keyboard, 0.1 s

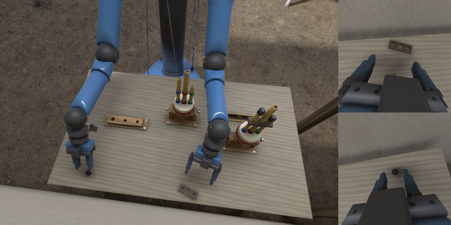R -364 817 153, -7 79 -61, -99 0 12, 43. L 110 818 115, -24 79 -56, -92 0 39, 94. Base. Camera 881, -1 90 44, 100 2 0

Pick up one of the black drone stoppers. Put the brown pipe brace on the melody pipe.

R> f12 s4 L> a8 f11 s9 e1
